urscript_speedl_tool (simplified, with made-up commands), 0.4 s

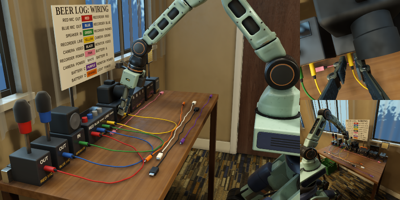R -125 414 1190, -32 94 12, 37 0 93, 22. Base. Camera 480, -1 30 95, 100 3 0

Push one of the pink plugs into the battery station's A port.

speedl(in_tool([-0.030, 0.073, -0.093, -0.15, 0.01, 0.38]), a=5)
rq_move(203)
set_base([0.000, 0.000, 0.000])
